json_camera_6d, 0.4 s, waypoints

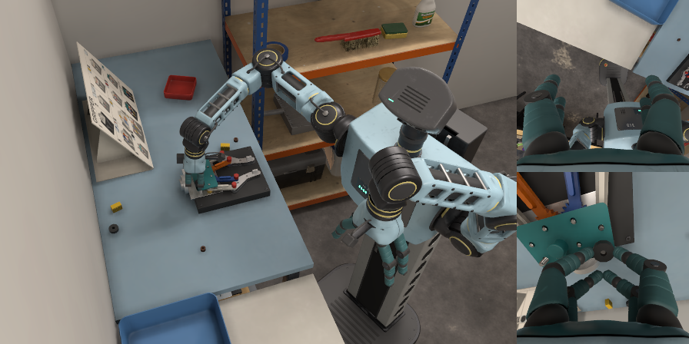R -202 30 1657, -11 65 75, 10 76 -64, 23, tips 19 -19 131, 19 21 131, -19 7 127, -19 -7 127. L 207 147 989, -2 65 76, -65 -59 48, 112, tips 19 66 131, 19 -66 131, -19 -66 131, -19 66 131. Base. Camera 1375, 2 -65 -76
{"right": {"position": [-0.202, 0.030, 1.657], "rotation": [0.989, -0.006, 0.150, 0.103, 0.758, -0.644], "gripper": 0.023, "thumb": [0.019, -0.019, 0.131], "index": [0.019, 0.021, 0.131], "middle": [-0.019, 0.007, 0.127], "ring": [-0.019, -0.007, 0.127]}, "left": {"position": [0.207, 0.147, 0.989], "rotation": [-0.761, 0.484, -0.433, -0.649, -0.588, 0.483], "gripper": 0.112, "thumb": [0.019, 0.066, 0.131], "index": [0.019, -0.066, 0.131], "middle": [-0.019, -0.066, 0.131], "ring": [-0.019, 0.066, 0.131]}, "base": [0.000, 0.000, 0.000]}

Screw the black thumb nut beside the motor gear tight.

{"right": {"position": [-0.202, 0.023, 1.664], "rotation": [0.919, 0.359, -0.163, -0.381, 0.698, -0.607], "gripper": 0.033, "thumb": [0.019, -0.025, 0.131], "index": [0.019, 0.026, 0.131], "middle": [-0.019, 0.013, 0.128], "ring": [-0.019, -0.012, 0.128]}, "left": {"position": [0.207, 0.147, 0.989], "rotation": [-0.761, 0.484, -0.432, -0.649, -0.587, 0.484], "gripper": 0.112, "thumb": [0.019, 0.066, 0.131], "index": [0.019, -0.066, 0.131], "middle": [-0.019, -0.066, 0.131], "ring": [-0.019, 0.066, 0.131]}, "base": [0.000, 0.000, 0.000]}
